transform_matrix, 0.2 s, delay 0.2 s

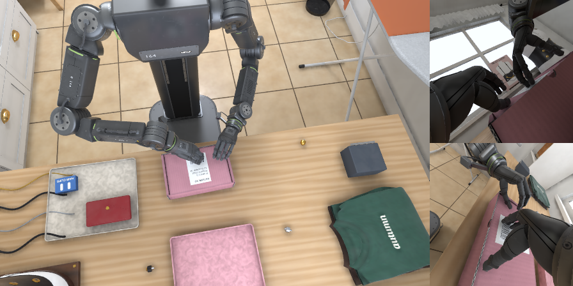R 409 4 88, 2 -9 -100, 24 97 -8, 81, tips 13 -11 103, 18 89 104, 3 95 104, -11 90 102, -23 87 86. L 433 113 94, 72 -48 -51, -42 28 -86, 18, tips 13 -25 104, 18 -56 105, 3 -55 105, -10 -56 102, -23 -58 92. Base. Camera 744 31 1035, -36 8 -93, 16 99 2
right matrix: -0.970 0.241 0.017 0.409 0.238 0.967 -0.090 0.004 -0.038 -0.083 -0.996 0.088; gripper: 0.081; thumb: 0.013 -0.011 0.103; index: 0.018 0.089 0.104; middle: 0.003 0.095 0.104; ring: -0.011 0.090 0.102; little: -0.023 0.087 0.086
left matrix: -0.555 -0.421 0.717 0.433 -0.832 0.284 -0.477 0.113 -0.003 -0.861 -0.508 0.094; gripper: 0.018; thumb: 0.013 -0.025 0.104; index: 0.018 -0.056 0.105; middle: 0.003 -0.055 0.105; ring: -0.010 -0.056 0.102; little: -0.023 -0.058 0.092
base: 0.000 0.000 0.000

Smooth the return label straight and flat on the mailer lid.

right matrix: -0.971 0.238 0.008 0.410 0.236 0.966 -0.103 -0.025 -0.032 -0.098 -0.995 0.084; gripper: 0.075; middle: 0.004 0.085 0.106; little: -0.024 0.088 0.086
left matrix: -0.553 -0.424 0.717 0.434 -0.833 0.284 -0.475 0.114 -0.003 -0.860 -0.511 0.091; gripper: 0.034; thumb: 0.010 -0.009 0.106; little: -0.023 -0.057 0.092
